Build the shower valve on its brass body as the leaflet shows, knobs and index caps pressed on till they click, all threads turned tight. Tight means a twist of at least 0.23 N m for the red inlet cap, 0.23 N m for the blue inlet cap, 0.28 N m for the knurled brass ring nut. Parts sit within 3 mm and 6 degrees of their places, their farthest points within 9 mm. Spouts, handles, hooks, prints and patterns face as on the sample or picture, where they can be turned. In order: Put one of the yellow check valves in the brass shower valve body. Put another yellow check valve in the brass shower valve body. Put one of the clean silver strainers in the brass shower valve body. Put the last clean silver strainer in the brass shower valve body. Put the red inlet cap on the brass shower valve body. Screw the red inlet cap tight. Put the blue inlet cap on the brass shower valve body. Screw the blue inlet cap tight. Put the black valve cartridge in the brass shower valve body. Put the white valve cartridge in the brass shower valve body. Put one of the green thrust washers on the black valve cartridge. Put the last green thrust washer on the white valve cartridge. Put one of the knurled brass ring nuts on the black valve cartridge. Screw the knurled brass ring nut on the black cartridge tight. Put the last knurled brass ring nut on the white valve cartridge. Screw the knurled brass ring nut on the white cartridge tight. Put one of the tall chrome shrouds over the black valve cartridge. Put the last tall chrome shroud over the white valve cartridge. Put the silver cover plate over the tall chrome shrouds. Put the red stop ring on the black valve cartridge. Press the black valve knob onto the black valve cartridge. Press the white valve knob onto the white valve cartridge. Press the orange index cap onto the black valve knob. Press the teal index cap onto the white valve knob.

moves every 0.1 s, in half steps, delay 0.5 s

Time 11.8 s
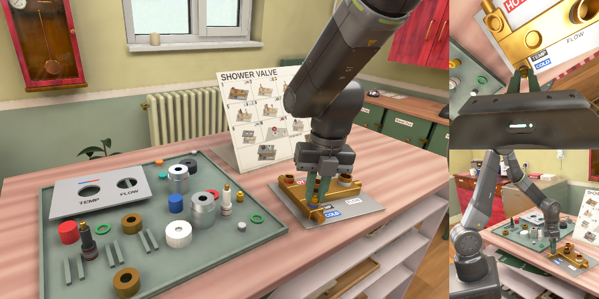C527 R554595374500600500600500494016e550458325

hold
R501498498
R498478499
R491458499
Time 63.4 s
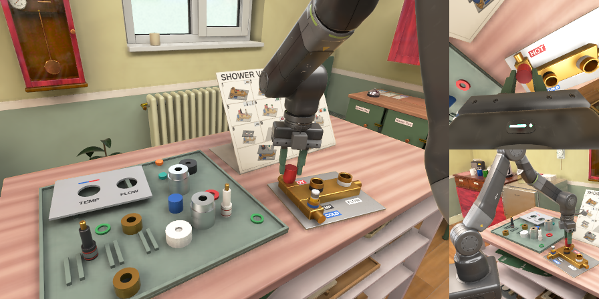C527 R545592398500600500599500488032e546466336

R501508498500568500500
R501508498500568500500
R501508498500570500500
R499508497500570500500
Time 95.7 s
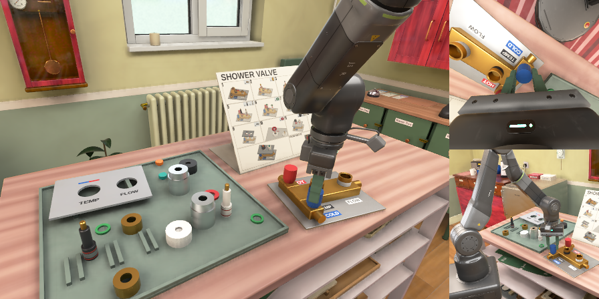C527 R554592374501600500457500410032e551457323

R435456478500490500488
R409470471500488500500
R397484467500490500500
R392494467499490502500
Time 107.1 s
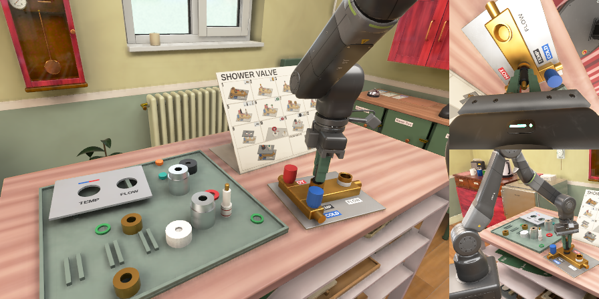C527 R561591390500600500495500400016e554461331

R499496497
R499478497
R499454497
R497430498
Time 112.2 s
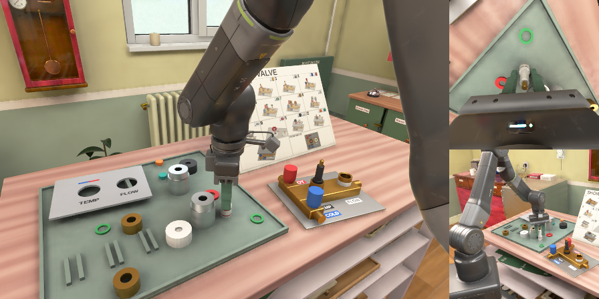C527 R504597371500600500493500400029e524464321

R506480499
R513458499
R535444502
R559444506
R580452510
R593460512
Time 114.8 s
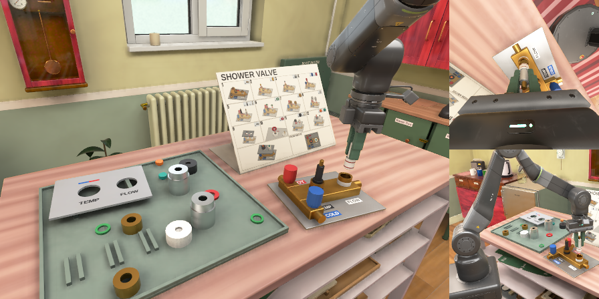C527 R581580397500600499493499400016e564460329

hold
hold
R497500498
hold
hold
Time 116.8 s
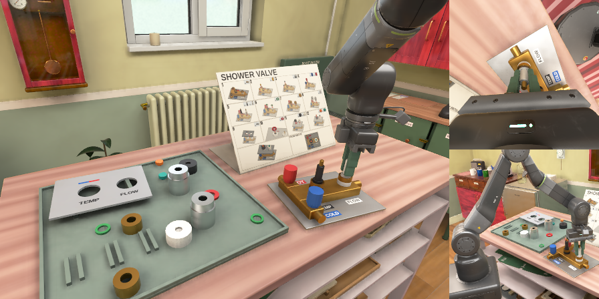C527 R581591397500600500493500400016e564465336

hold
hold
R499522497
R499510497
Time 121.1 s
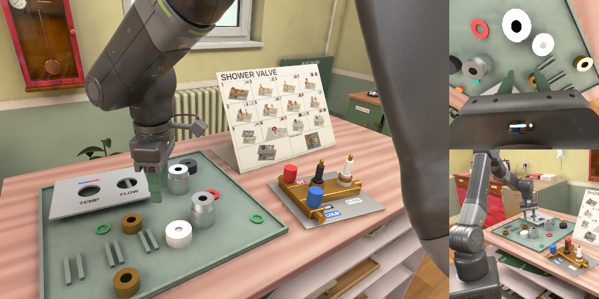C527 R467587364501600500493500400042e510467312

R478524493
R492516497
hold
hold
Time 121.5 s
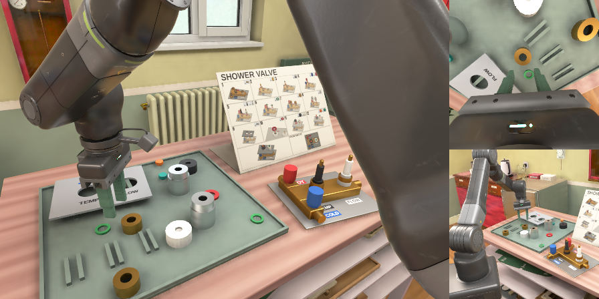C527 R446592358501600500493500400042e498475310

hold
hold
R503500499
R504500501
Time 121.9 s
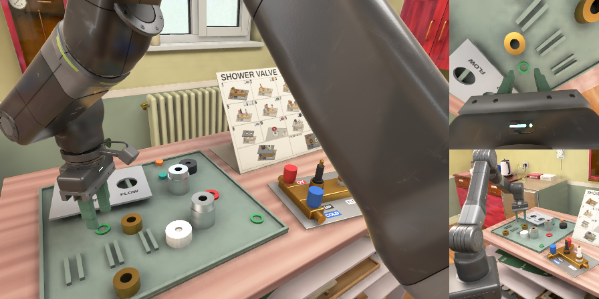C527 R440597356501600500493500400042e493479310

hold
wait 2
R503522499
R504542498
R503540499
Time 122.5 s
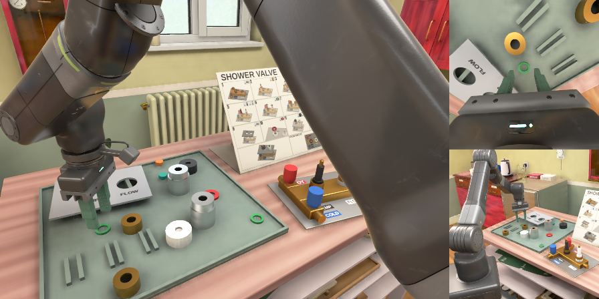C527 R440597357501600500493500400042e493479310

R501522498
R501510498
hold
hold
R503500499501500503482
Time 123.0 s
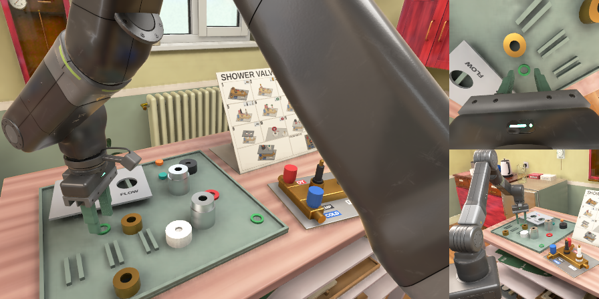C527 R441601357501600500493500400042e492481311

hold
R503500499500502500500
hold
R500502500500500500500
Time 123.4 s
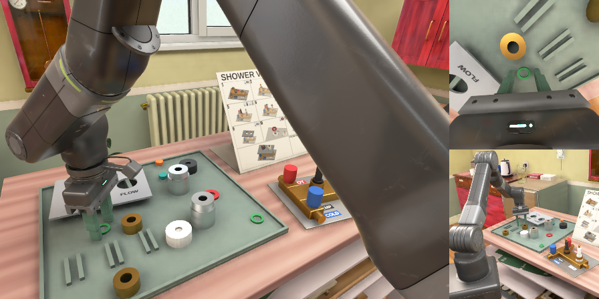C527 R440604357501600500493500400042e491483311

hold
R501500498500500500493
R501500498500500500504
hold
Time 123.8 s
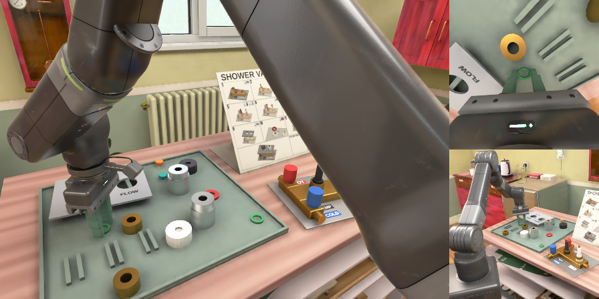C527 R441604357500600500492500400029e491482311

R503502499
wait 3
R504478501
R509456501
R527440506
R547436512
R570442518
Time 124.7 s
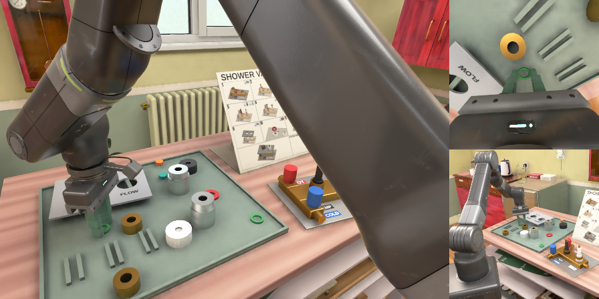C527 R440604357500600500492500400029e491482311

R588452523
R596464525
R599474528
R602480527
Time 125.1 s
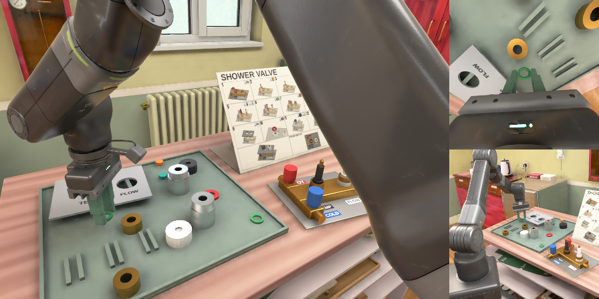C527 R444594358500600500492500400029e495477310

R603482525
R603482525
R602484527
R602484527
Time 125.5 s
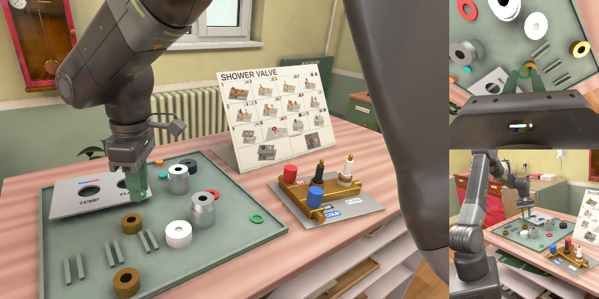C527 R463585363499600500492500400029e508467310

R602484527
R602482527501498498500
R600484526
R602484524
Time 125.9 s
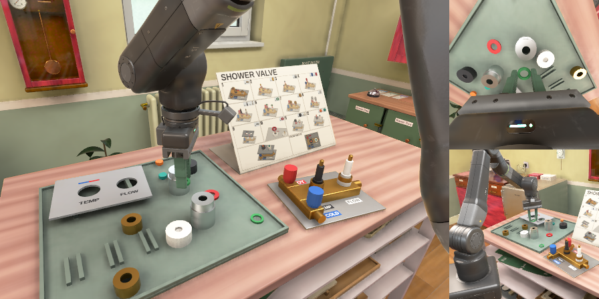C527 R484581369499600500492500400029e521460311

R602484527
R602484527
R602484527
R603482525
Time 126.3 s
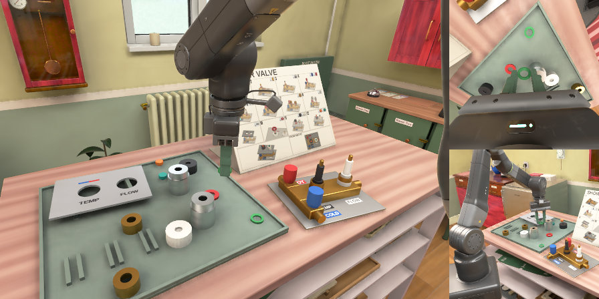C527 R506577375500600500493500400029e532456312

R603484525
R600490526
R598498527
R584512522
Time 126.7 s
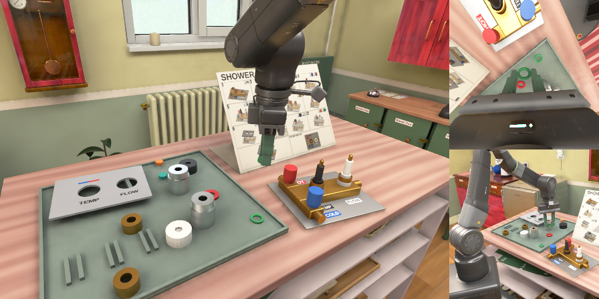C527 R528573381500600500493500400029e542454313

R564524516
R536530507
R513528502
R504518498
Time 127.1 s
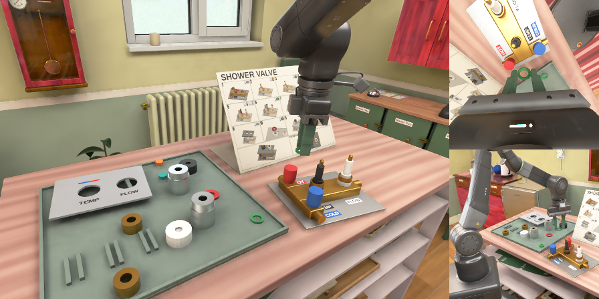C527 R549570386500600500493500400029e551453315

hold
hold
hold
hold
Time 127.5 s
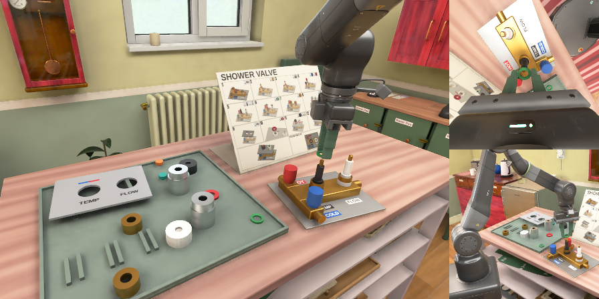C527 R561575390500600500493500400029e556455320

R498500499
R497502498
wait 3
R501514498
R501528498
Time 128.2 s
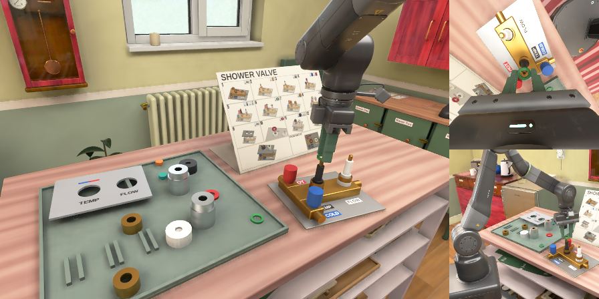C527 R561576390500600500493500400029e556456321

R501542498
R499548497
R499548497
R499542497
R501530498
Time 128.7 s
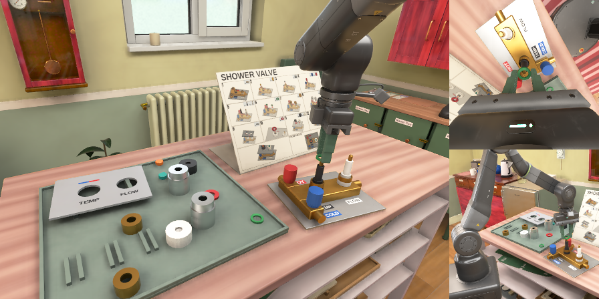C527 R561577390500600500493500400029e556456322

R501518498
R501508498
hold
hold
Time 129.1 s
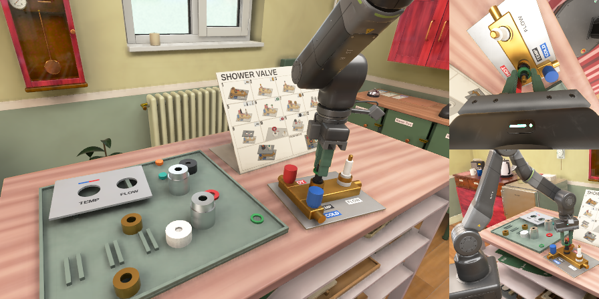C527 R561586390500600500493500400029e555459328

R501502498
hold
hold
hold
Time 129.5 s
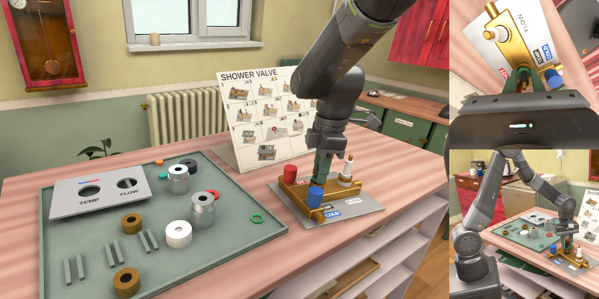C527 R561591390500600500493500400029e554461331

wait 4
R501500498500500500510
R501500498500500500509
hold
hold
R499496497
R499478497
R499456497
R499432497500498500500
R491424492
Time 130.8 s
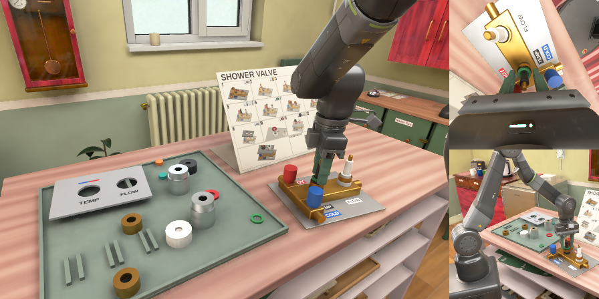C527 R561591390500600500493500400039e554461331

R457448474500496500500
R426482456500496500504
R408508446500496500500
R408522446499496502500
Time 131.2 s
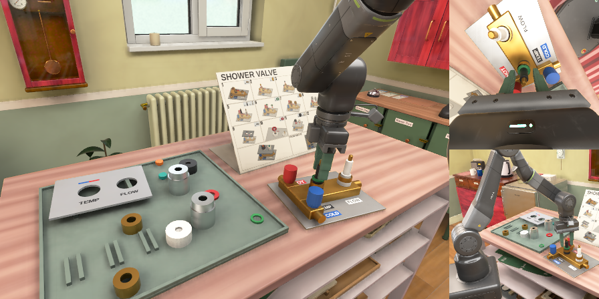C527 R561586390500600500493500400038e555459327

R410534447499496502500
R415544448
R421558452500496500500
R434568458
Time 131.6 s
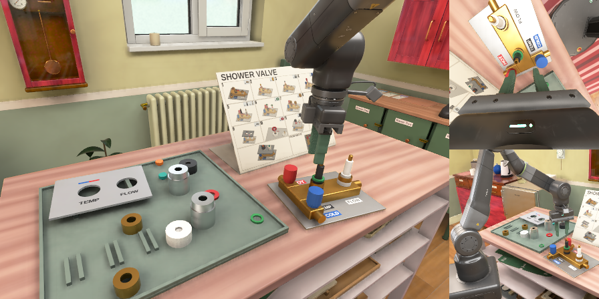C527 R552575385500600500496500400038e553454317

R454570472499496502500
R475564483501496503500
R490550493
R496534495500498500500
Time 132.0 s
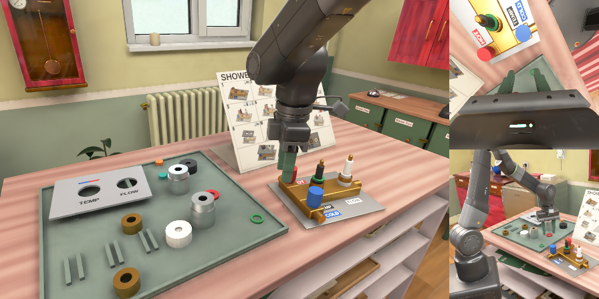C527 R533581374500600500498500400042e544454314

R499518497
hold
hold
hold
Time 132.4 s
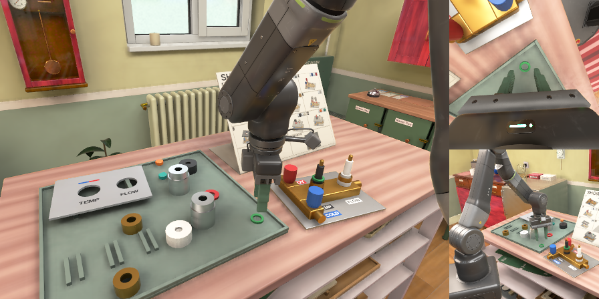C527 R523594368500600500501500400042e534459319

hold
hold
R504502498
hold
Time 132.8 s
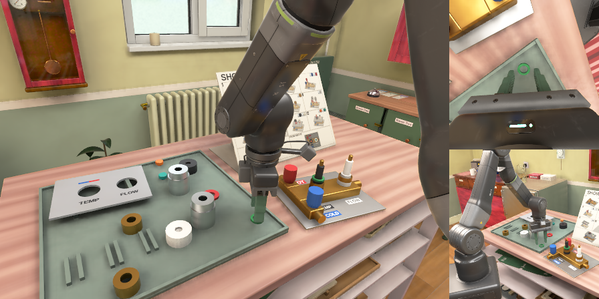C527 R521600367500600500502500400042e531461322

R503500499
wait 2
R501512498
R501522498
R503524499
R503518499
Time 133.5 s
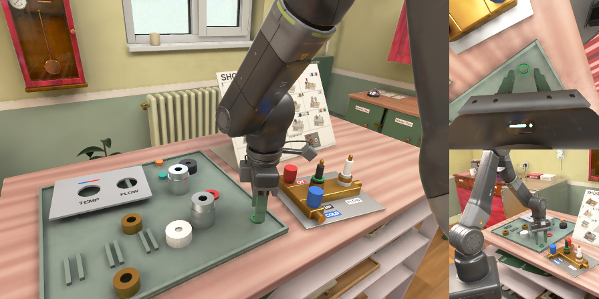C527 R522600367500600500502500400042e532461322

hold
hold
R501500498502500501482
hold
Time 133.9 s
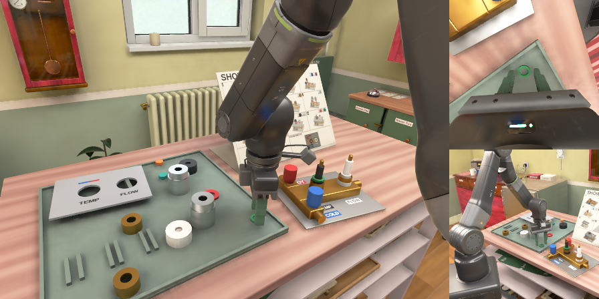C527 R522603367500600500502500400042e531463324

hold
hold
hold
hold
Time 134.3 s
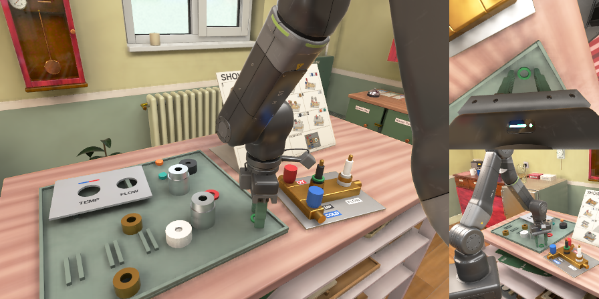C527 R522604367500600500502500400042e530464325

R501502498500500500494
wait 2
R503478499
R507452500
R520432506
R533422515
R554422527
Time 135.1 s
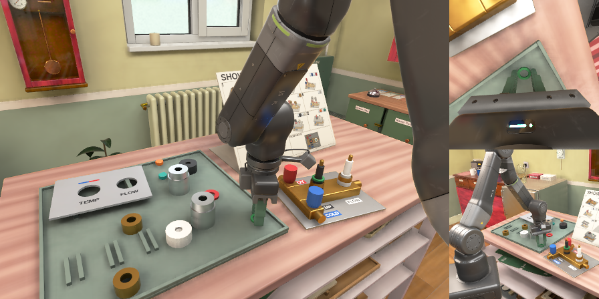C527 R522604367500600500502500400028e530464325

R572430533
R584440539
R589450543
R593458545500502500500
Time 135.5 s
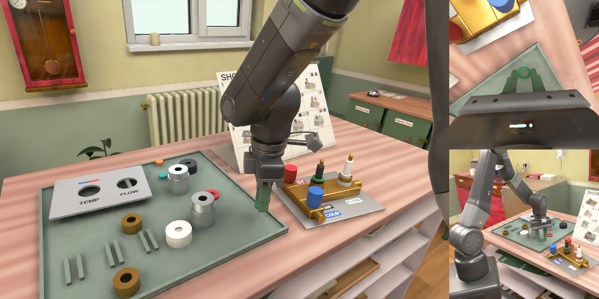C527 R524595368500600500502500400028e535459319

R596464547
R599468547
R599474547
R598482548
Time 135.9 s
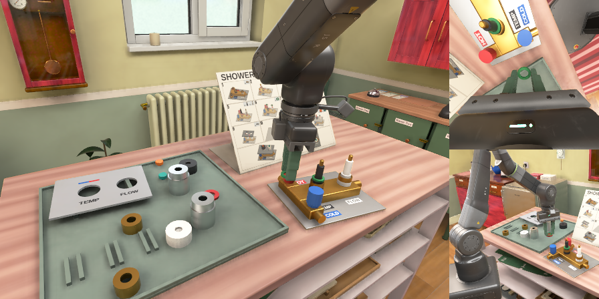C527 R540578376499600500502500400028e547453313

R594494546
R578516538
R554534527501502498500
R529538514
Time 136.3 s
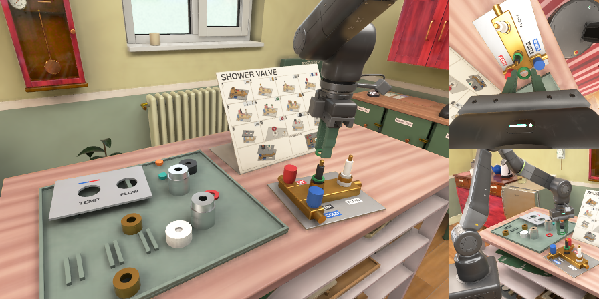C527 R560570386499600500501500400028e556452315

R511532502
R501518498
R499508497
hold
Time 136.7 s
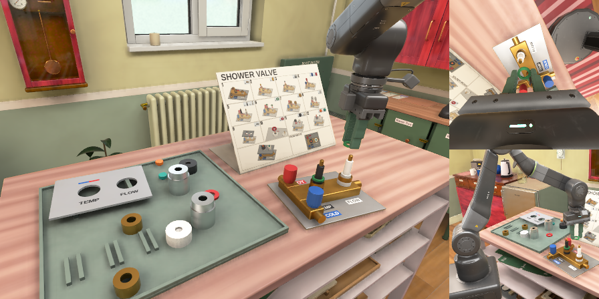C527 R579571396499600500501500400028e563456322

hold
hold
hold
R498500499
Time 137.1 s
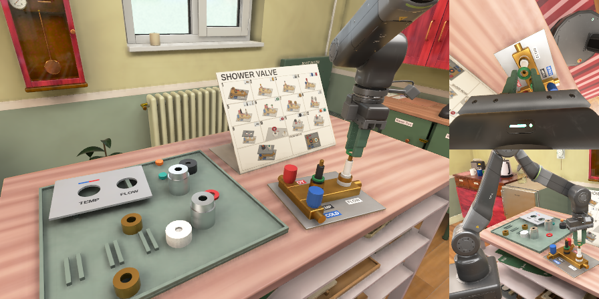C527 R581576397500600500500500400028e565459328

R497500498
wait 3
R501516498
R501530498
R498542499
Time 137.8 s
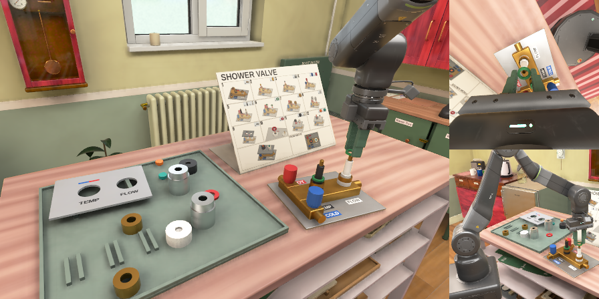C527 R581576397500600500500500400028e565459328

R498546499
R499546497
R501542498
R501532498
R499520497
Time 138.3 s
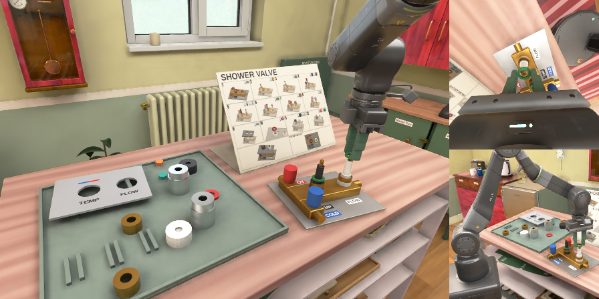C527 R581579397500600500500500400028e565460329

R499508497
hold
hold
R501502498
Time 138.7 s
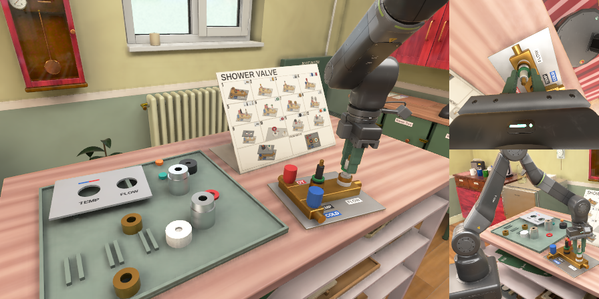C527 R581589397500600500500500400028e565463335

hold
hold
hold
hold
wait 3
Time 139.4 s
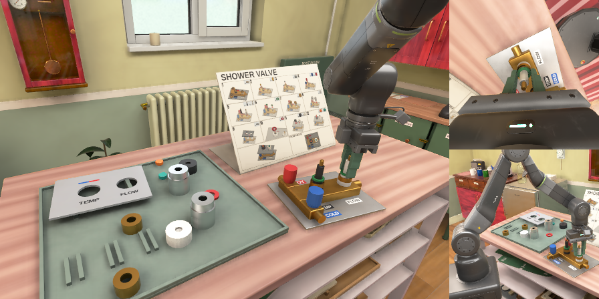C527 R581591397500600500500500400028e565464336

R501500498500500500510
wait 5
R498496499
R498478499
R498454499500496500500
R498430496500482500500
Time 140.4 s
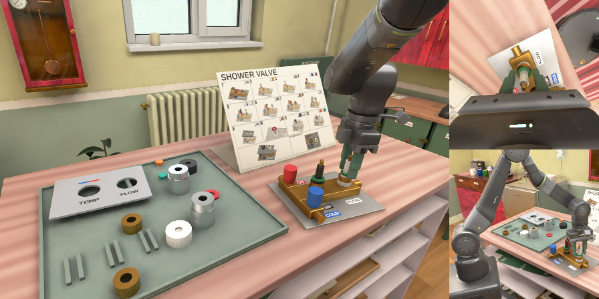C527 R581591397499600500500500400038e565464336

R491418492500470500500
R462428474500464500500
R432452457500462500514
R414480445498462499500
R407502441500464500500
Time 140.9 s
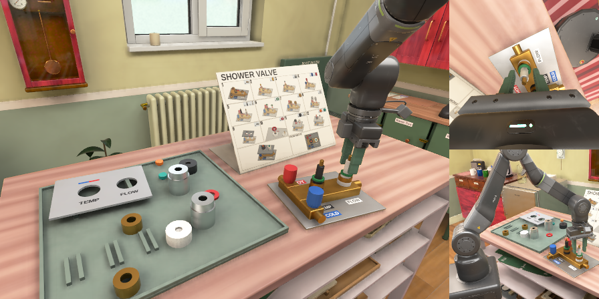C527 R581586397500600500501500400038e565462333

R406516440500464500500
R407520438500462500500
R407520438499462502500
R407520441499464502500
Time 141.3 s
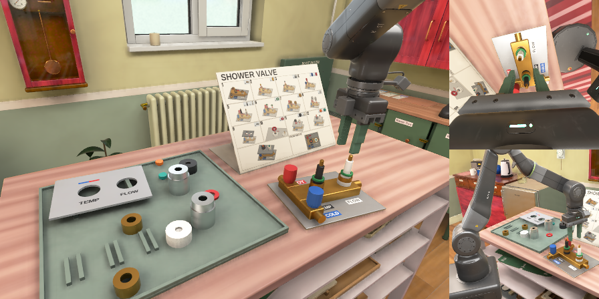C527 R573571392500600500526500403038e561455321

R407520441500464500500
R406520440500462500500
R406520440499462502500
R407520441499464502500
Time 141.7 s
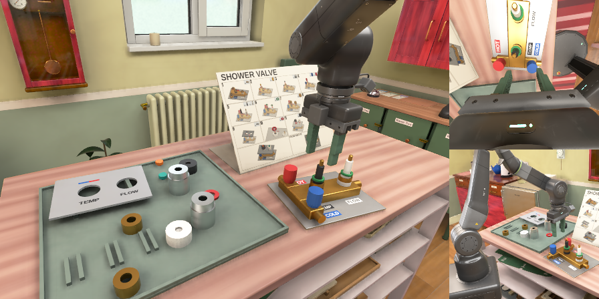C527 R553573380501600500552500414052e554451312

R407520441499464502500
R407522441499464502500
R407522441499462502500
R407520441499462502500
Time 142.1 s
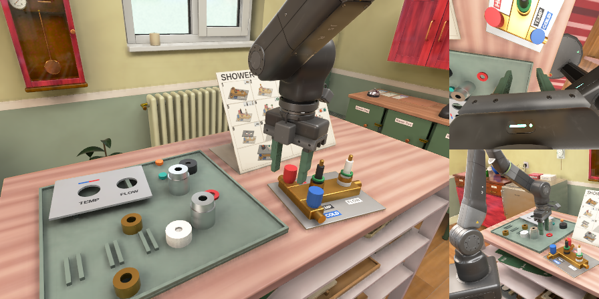C527 R533577367501600500573499432052e546450306

R406520442499464502500
R406520442499464502500
R406520442499462502500
R407522441499462502500
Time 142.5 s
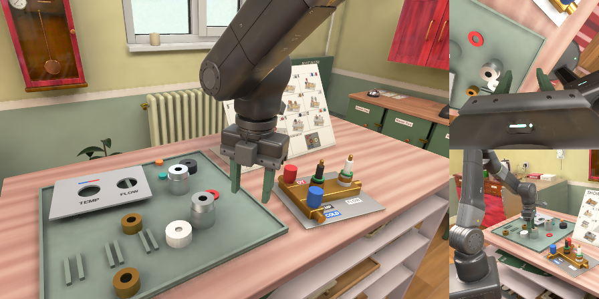C527 R515580356501600500587499451052e538451302

R406522442501464503500
R412524444499464502500
R424526452499462502500
R441528463499464502500
